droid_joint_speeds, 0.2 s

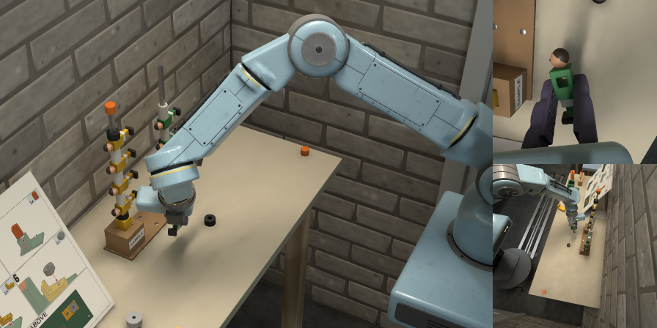R joints -12 57 28 85 -72 68 -66, 609 221 84, 14 -32 -94, -93 -37 -1, 17. Torso joints 506. Camera -48 1194 1150, 37 -69 -62, -88 -47 1

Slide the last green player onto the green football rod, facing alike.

[0.02, -0.23, -0.12, -0.19, 0.50, 0.69, 0.58, 0.87, 0.000]
